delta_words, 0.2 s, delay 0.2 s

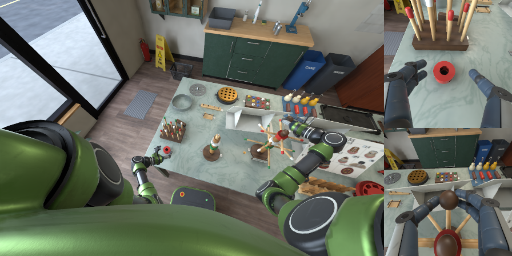R 571 622 419, 20 53 83, 98 -3 -22, 28, tips 0 -23 145, 12 22 146, -12 23 146. L -206 933 343, 29 61 73, 93 0 -37, 81, tips 0 50 145, 12 -48 147, -12 -48 146. Base. Camera 1009, 0 86 50, 100 0 0

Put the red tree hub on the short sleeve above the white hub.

R right 95 down 4 near 103 tipnear 3 cw 14 tipleft 8 close 15t500527488i500478491m500476490 L open 1t500500500i500500500m500500500
